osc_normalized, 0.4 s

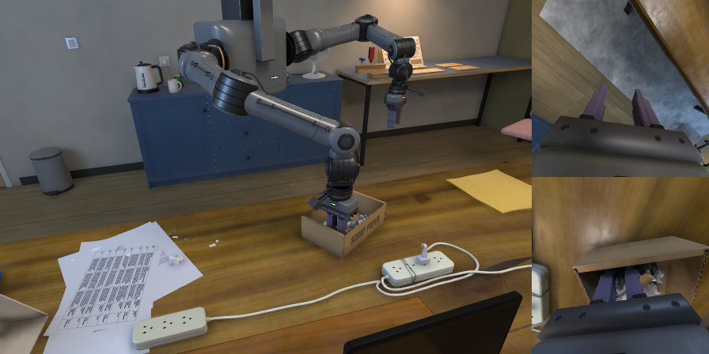R 573 -185 43, 0 0 -100, -100 -4 0, 20. L 400 433 178, 0 0 -100, 11 -99 0, 45. Base. Camera 1016 -847 624, -66 60 -45, 69 73 -4

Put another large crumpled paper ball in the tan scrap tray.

[-0.003, 0.000, 0.004, 0.000, 0.000, 0.000, -0.15, 0.000, 0.000, 0.000, 0.000, 0.000, 0.000, 0.04, 0.000, 0.000, 0.000]
